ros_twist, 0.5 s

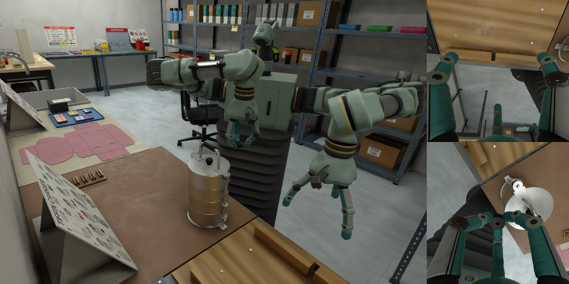R 394 8 1150, -1 -1 -100, 2 -100 1, 21, tips 0 -18 146, 16 9 146, -17 10 146. L 572 258 1109, 0 0 -100, 9 -100 0, 142, tips 0 81 147, 70 -40 146, -70 -41 146. Base. Camera 1106 162 1499, -85 -29 -43, -34 94 4

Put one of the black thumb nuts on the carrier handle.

right_twist: {linear: {x: 0.084, y: -0.020, z: -0.041}, angular: {x: -0.01, y: 0.00, z: 0.08}}
right_gripper: {position: 0.007}
right_thumb: {thumb_x: 0.000, thumb_y: 0.000, thumb_z: 0.000}
right_index: {index_x: 0.000, index_y: 0.000, index_z: 0.000}
right_middle: {middle_x: 0.000, middle_y: 0.000, middle_z: 0.000}
left_twist: {linear: {x: 0.001, y: -0.002, z: 0.000}, angular: {x: 0.00, y: 0.00, z: 0.00}}
left_gripper: {position: 0.142}
left_thumb: {thumb_x: 0.000, thumb_y: 0.000, thumb_z: 0.000}
left_index: {index_x: 0.000, index_y: 0.000, index_z: 0.000}
left_middle: {middle_x: 0.000, middle_y: 0.000, middle_z: 0.000}
cmd_vel: {linear: {x: 0.000, y: 0.000}, angular: {z: 0.000}}
